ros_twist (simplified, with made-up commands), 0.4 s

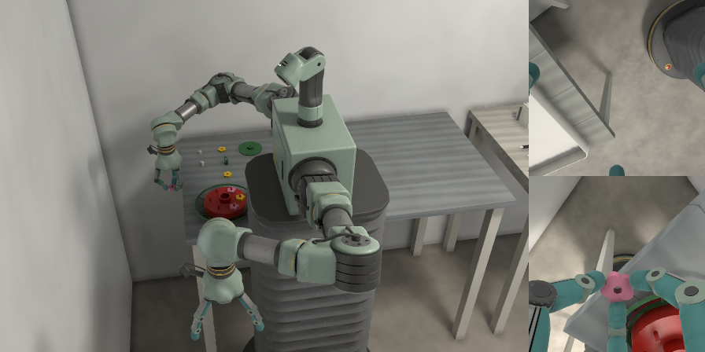R 431 -368 93, 0 0 -100, -98 -22 0, 27, tips 0 -21 147, 19 11 147, -18 11 146. L 303 422 317, 0 0 -100, 0 -100 0, 142, tips 0 82 147, 71 -41 147, -71 -41 147. Base. Camera 323 1262 1352, -11 -79 -61, -99 15 -2

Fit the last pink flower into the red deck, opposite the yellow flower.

right_twist: {linear: {x: 0.032, y: 0.072, z: 0.008}, angular: {x: -0.01, y: 0.01, z: -0.22}}
right_gripper: {position: 0.012}
right_thumb: {thumb_x: 0.000, thumb_y: 0.000, thumb_z: 0.000}
right_index: {index_x: 0.000, index_y: 0.000, index_z: 0.000}
right_middle: {middle_x: 0.000, middle_y: 0.000, middle_z: 0.000}
left_twist: {linear: {x: 0.000, y: 0.002, z: -0.001}, angular: {x: 0.00, y: 0.00, z: 0.00}}
left_gripper: {position: 0.142}
left_thumb: {thumb_x: 0.000, thumb_y: 0.000, thumb_z: 0.000}
left_index: {index_x: 0.000, index_y: 0.000, index_z: 0.000}
left_middle: {middle_x: 0.000, middle_y: 0.000, middle_z: 0.000}
cmd_vel: {linear: {x: 0.000, y: 0.000}, angular: {z: 0.000}}
